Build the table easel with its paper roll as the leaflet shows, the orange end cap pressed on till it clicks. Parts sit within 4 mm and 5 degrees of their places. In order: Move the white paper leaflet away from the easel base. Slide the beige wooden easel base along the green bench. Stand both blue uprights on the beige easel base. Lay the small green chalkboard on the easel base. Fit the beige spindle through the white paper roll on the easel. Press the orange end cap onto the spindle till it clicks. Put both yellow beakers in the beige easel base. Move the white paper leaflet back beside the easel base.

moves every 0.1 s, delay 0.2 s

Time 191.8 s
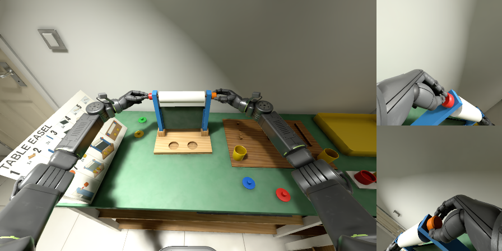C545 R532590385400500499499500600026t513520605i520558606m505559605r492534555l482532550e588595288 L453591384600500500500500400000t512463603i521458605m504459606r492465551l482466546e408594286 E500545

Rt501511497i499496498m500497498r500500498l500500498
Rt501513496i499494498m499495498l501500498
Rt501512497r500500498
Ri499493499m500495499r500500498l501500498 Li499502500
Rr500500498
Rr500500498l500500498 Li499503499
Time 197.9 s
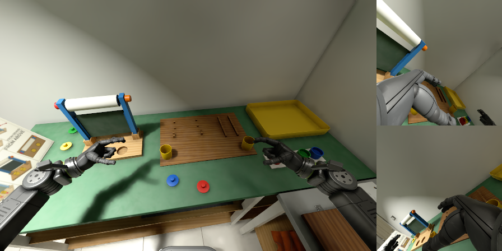C545 R561599316400500501501500600074t513496605i520582605m505583605r492533555l482533550e610600220 L442598317600501499499501400073t512504604i520419607m505417605r492466555l482467550e381598220 E500545

B500478492
B500489496
hold
hold
hold
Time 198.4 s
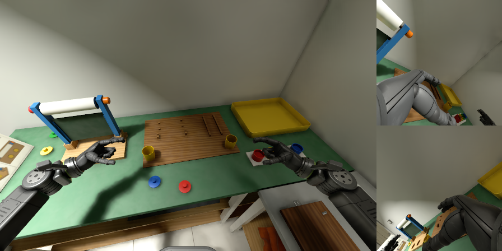C545 R560599316400500501501500600074t513496605i520582605m505583605r492533555l482533550e612600219 L441598317600500499499501400073t512504604i520419607m505417605r492466555l482467550e384598221 E500545

hold
hold
R501502506500500494500i500499501 L503501503500500506500t500499500i500497498m500501500
R499503513500500487500t500505501i500497501m500497500l500500499 L503503508501500513500i500498498
R497506522499501479500t500501500i500499500m500499500l501500500 L505506514501501521500
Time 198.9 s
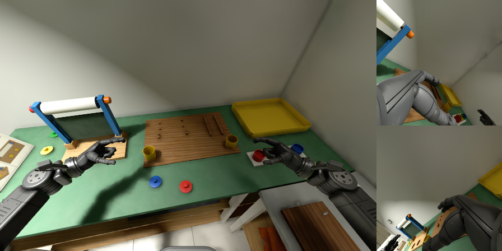C545 R561598316400501501501500600074t513496605i520582605m505583605r492533555l482533550e614600219 L442598317600500499499501400073t512504604i520419607m505417605r492466555l482467550e385598221 E500545

R497508528499501474500t500504501i500497500m500498500 L507508518501501526500
R497509531499501471500t500510501i499495501m500495500r500501498l500501498 L509509520501501529500i501497498
R497509532499501469500t500499499i500502500m500501500r500501500l499500500 L510509520501501531500i501497498
R498509531499502468500l500500501 L509509520502501532500
R499508531499502468500i500504499l500500501 L508509519502501532500i500496498
